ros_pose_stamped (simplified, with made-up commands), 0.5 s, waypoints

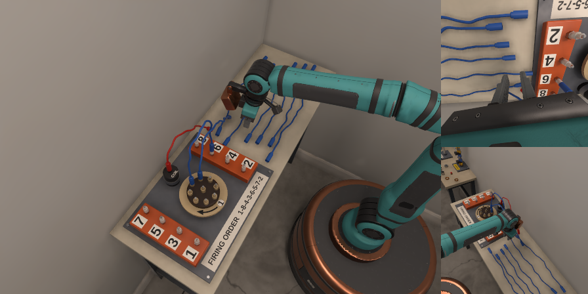R 626 -162 128, 7 0 -100, 19 98 1, 24. Camera 625 523 1014, 8 -53 -84, -98 -17 2
pose: {position: {x: 0.6260, y: -0.1622, z: 0.1284}, orientation: {x: 0.094, y: 0.995, z: 0.001, w: 0.037}}
gripper: {position: 0.0241}

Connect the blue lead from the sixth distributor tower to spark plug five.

pose: {position: {x: 0.6654, y: -0.2571, z: 0.1297}, orientation: {x: 0.549, y: 0.834, z: -0.036, w: 0.050}}
